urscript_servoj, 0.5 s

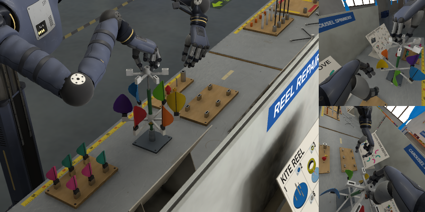R joints 68 13 -78 114 38 -88 63, 441 91 325, 1 1 -100, 87 50 2, 15, tips 15 31 124, 24 60 125, 6 61 125, -10 43 56, -22 42 51. L joints 74 57 -87 77 128 -63 -42, 532 261 271, -35 -25 -90, -57 82 -1, 33, tips 15 -22 124, 24 -71 125, 7 -71 126, -10 -40 66, -21 -40 59. Torso joints 785. Base. Camera 983 -1290 1139, -29 78 -55, 95 31 -5
servoj([1.1816, 0.2216, -1.3612, 1.9964, 0.6628, -1.5344, 1.1050]) # right
rq_move(216) # right
set_thumb([0.015, 0.031, 0.124]) # right
set_index([0.024, 0.060, 0.125]) # right
set_middle([0.006, 0.061, 0.125]) # right
set_ring([-0.010, 0.043, 0.056]) # right
set_little([-0.022, 0.042, 0.051]) # right
servoj([1.2847, 0.9883, -1.5196, 1.3366, 2.2360, -1.0980, -0.7325]) # left
rq_move(167) # left
set_thumb([0.015, -0.022, 0.124]) # left
set_index([0.024, -0.071, 0.125]) # left
set_middle([0.007, -0.071, 0.126]) # left
set_ring([-0.010, -0.040, 0.066]) # left
set_little([-0.021, -0.040, 0.059]) # left
set_torso([0.785])
set_base([0.000, 0.000, 0.0000])

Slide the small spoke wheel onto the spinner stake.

servoj([1.1320, 0.2380, -1.4250, 1.9747, 0.5875, -1.4659, 1.1188]) # right
rq_move(254) # right
set_thumb([0.016, 0.038, 0.122]) # right
set_index([0.023, 0.057, 0.124]) # right
set_middle([0.006, 0.057, 0.124]) # right
set_middle([0.007, -0.070, 0.126]) # left
set_base([0.000, 0.000, -0.0001])
